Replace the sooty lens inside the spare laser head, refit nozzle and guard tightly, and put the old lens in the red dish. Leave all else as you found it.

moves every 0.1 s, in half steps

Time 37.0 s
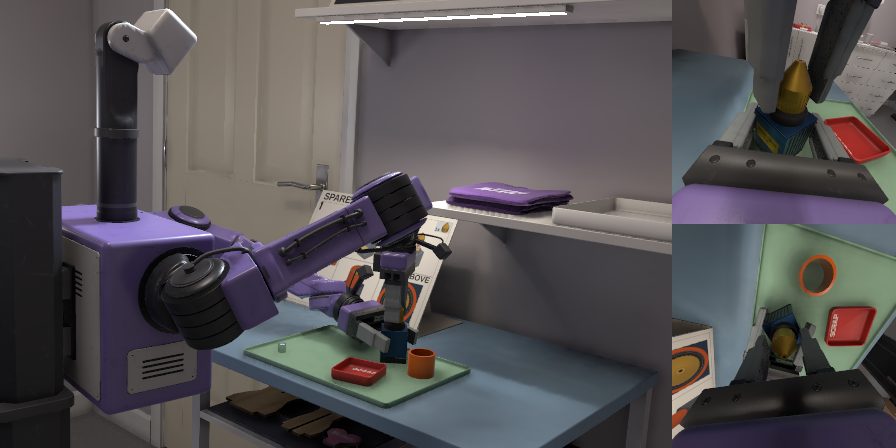C510 R535605606500600500460500408044e522540523 L539616601566520428426500433070e425575654

R501500498500638500500e475464511
R501500498500638500500
R500500500500638500500
R500498500500638500500e469466515
R500498500500638500500
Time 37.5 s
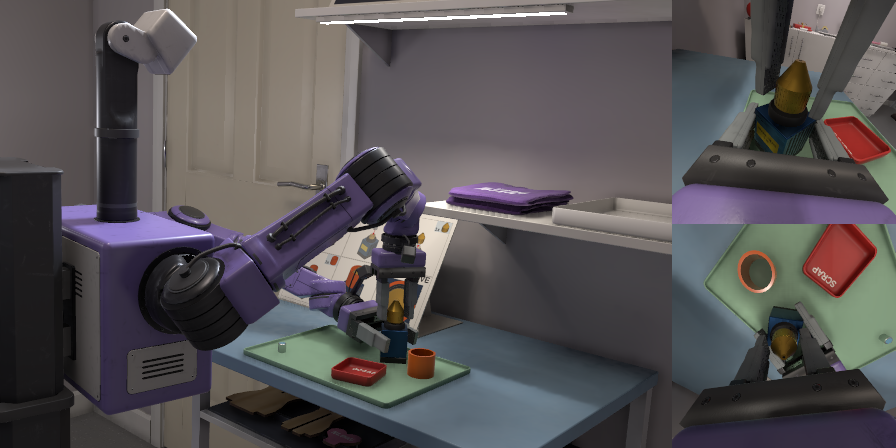C510 R535605605500600500402500481044e516532526 L539616601566520428426500433070e425575654

R500498500500638500500
R501500498500638500500
R501500498500638500500e463472520
R501500498500638500500
R500500500500632500500
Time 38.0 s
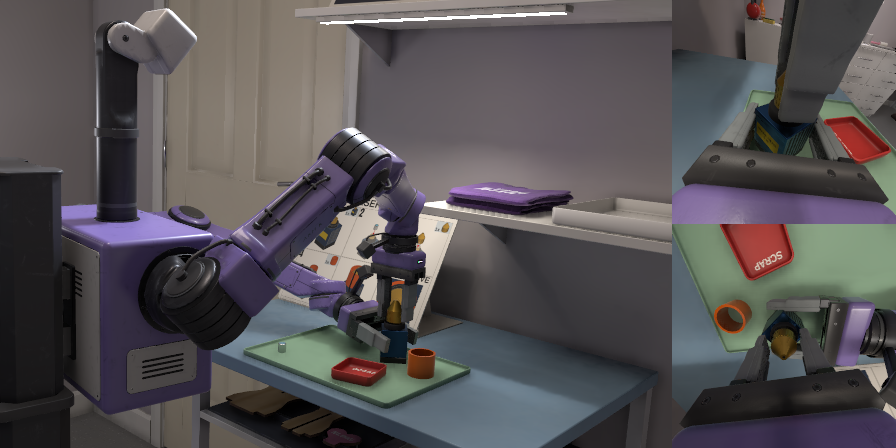C510 R535605605500600500429500570044e508526530 L539616601566520428426500433070e425575654

R500498500500596500500
hold
hold
hold
R500500500
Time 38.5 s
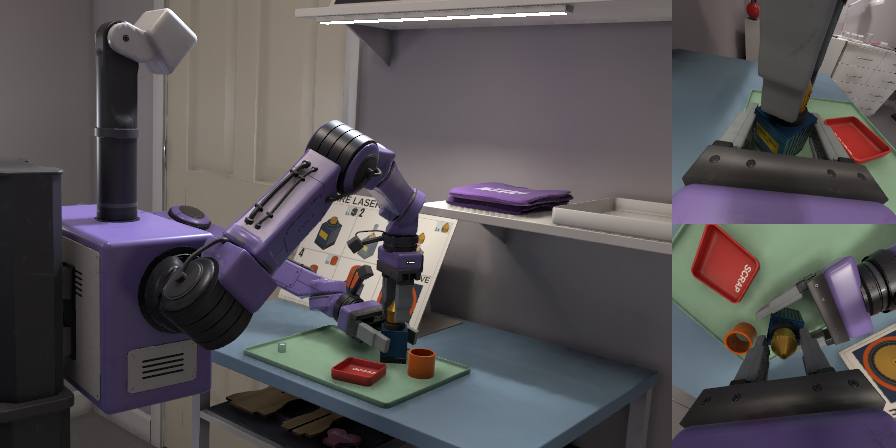C510 R535605605500600500464500593044e504524532 L539616601566520428426500433070e425575654

hold
R500500500500498500460
R500500500500492500460
R500500500500466500461
R500500500500426500500e527516483
R500500500500392500500
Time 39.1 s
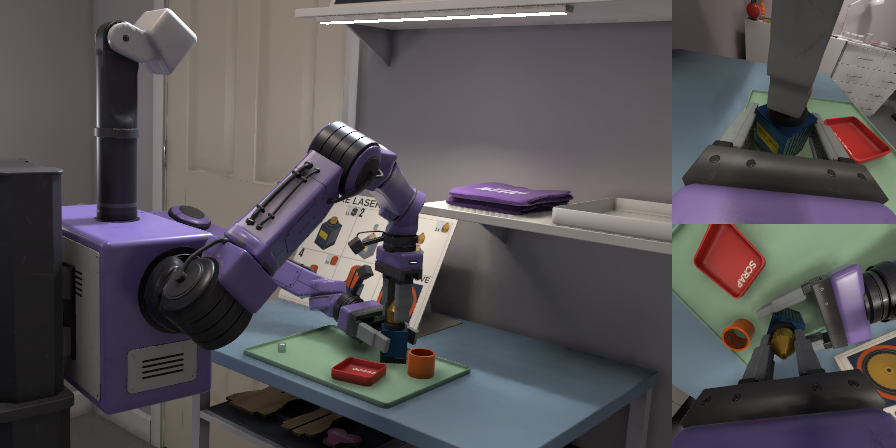C510 R535605605500600500449500586031e506525531 L539616601566520428426500433070e425575654

R500500500500372500500
R500500500500366500500
R500500500500364500500e541532478
R500500500500362500500
R500500500500362500500
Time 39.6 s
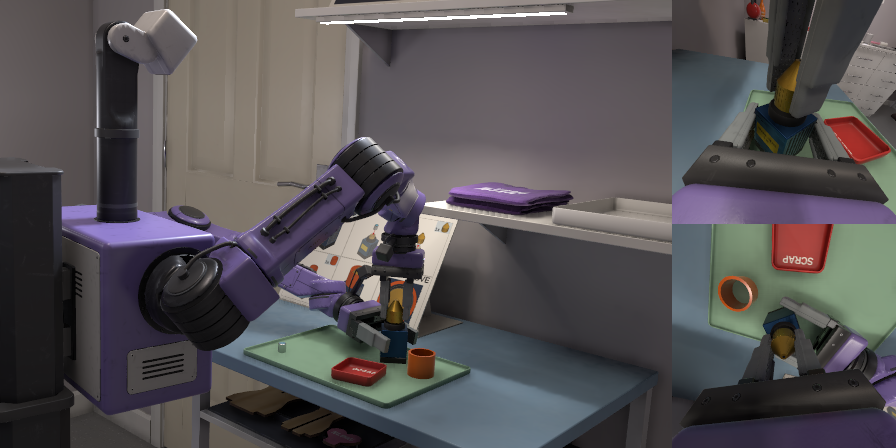C510 R535605605500600500401500512031e514530527 L539616601566520428426500433070e425575654

R500500500500362500500
R500500500500362500500e533538485
R500500500500362500500
R500500500500362500500
R500500500500362500500e527542490
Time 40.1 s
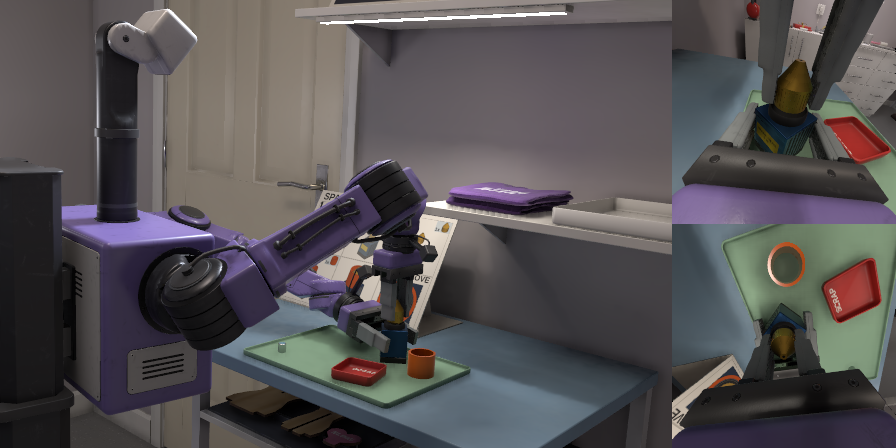C510 R535605605500600500434500425031e520537524 L539616601566520428426500433070e425575654

R500500500500362500500
R500500500500362500500
R502500501500362500500e522542494
R502500501500362500500
R502500501500362500500
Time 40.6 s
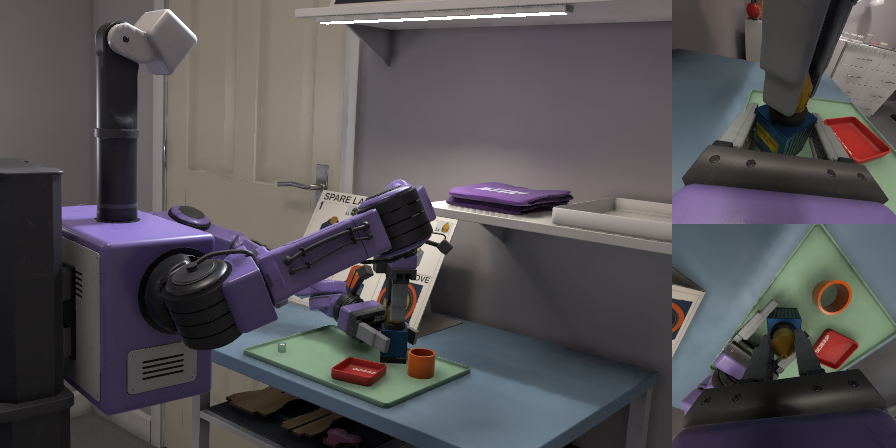C510 R535605605500600500525500403031e525546522 L539616601566520428426500433070e425575654

R500502500500362500500e517544497
R500502500500362500500
R500502500500362500500
R500502500500362500500
R500502500500362500500e510542500
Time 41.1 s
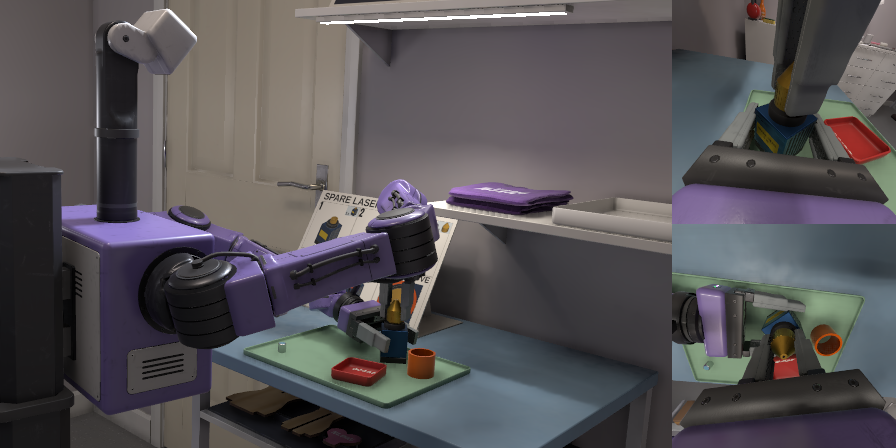C510 R535605605500600500590500457031e528553522 L539616601566520428426500433070e425575654

R500502500500360500500
R500500500500384500500
R500496500500426500500
R500494500
R499492502500488500500
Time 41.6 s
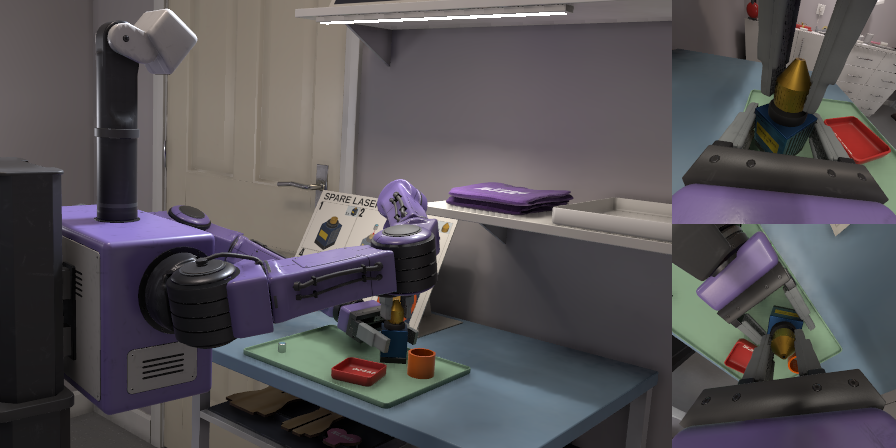C510 R535605605500600500594500534031e529559522 L539616601566520428426500433070e425575654

hold
hold
R500498500
hold
R500498500
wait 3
R500480500
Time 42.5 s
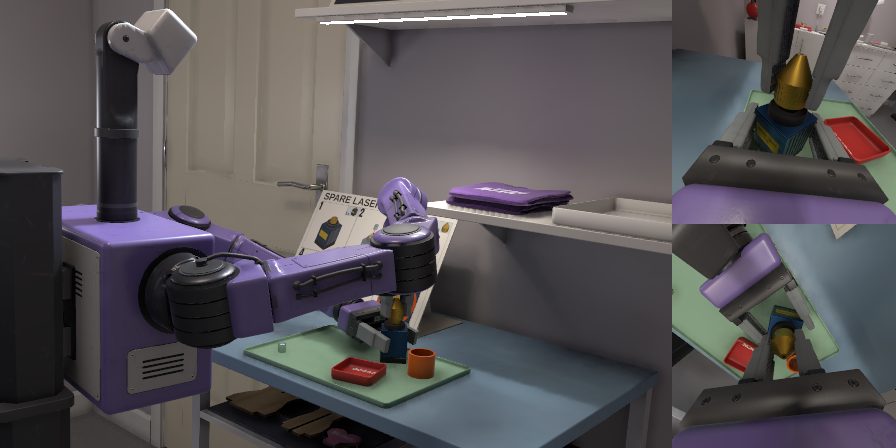C510 R535604605500600500593500536031e529559522 L539616601566520428426500433070e425575654

R501464496
R506456475500504500500
R513464451500510500500e511484454
R524482416500518500500e521494419
R530498391500522500500e524502394
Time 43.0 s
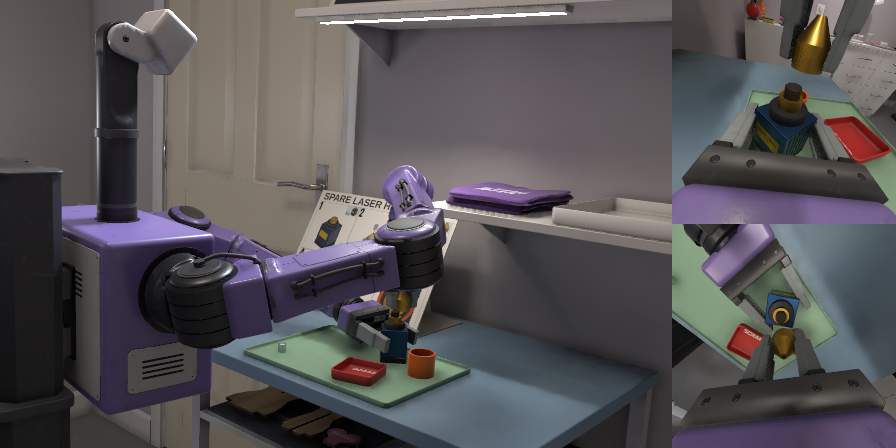C510 R538597597500600500595500530031e530555516 L539616601566520428426500433070e425575654

R534514374500526500500e522508378
R535526370499526502500e515518373
R535538370499528502500
R534546371499528502500
R532554373499528502500
